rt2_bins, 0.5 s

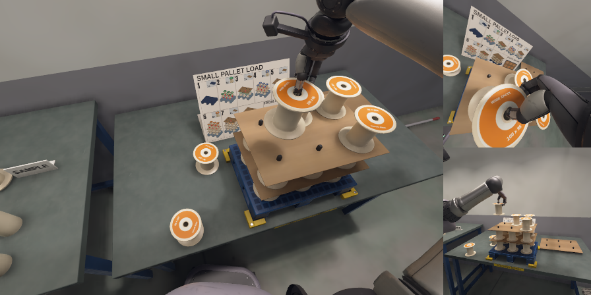R 482 -135 469, -30 5 -95, 92 -26 -30, 18, tips 13 19 104, 17 51 104, 4 47 105, -10 45 102. Base. Camera 123 3 756, 57 4 -82, 7 -100 0

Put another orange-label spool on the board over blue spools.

0 139 52 87 128 133 124 244 127 128 128 128 129 128 128 127 127 128 128 128 128 128 128
